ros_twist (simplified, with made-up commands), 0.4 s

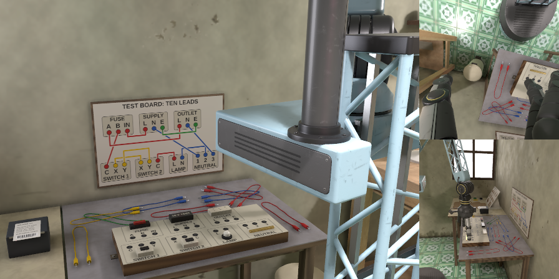R 427 -413 1085, 0 0 -100, 0 100 0, 152, tips 0 -92 176, 30 124 157, 0 90 178, -30 124 157. Camera -469 645 1519, 82 -51 -27, -53 -85 0

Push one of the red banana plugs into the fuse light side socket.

twist: {linear: {x: 0.141, y: 0.144, z: -0.027}, angular: {x: 0.00, y: 0.00, z: 0.00}}
gripper: {position: 0.133}
thumb: {thumb_x: 0.000, thumb_y: 0.035, thumb_z: 0.001}
index: {index_x: 0.000, index_y: 0.000, index_z: 0.000}
middle: {middle_x: 0.000, middle_y: -0.036, middle_z: 0.001}
ring: {ring_x: 0.000, ring_y: 0.000, ring_z: 0.000}
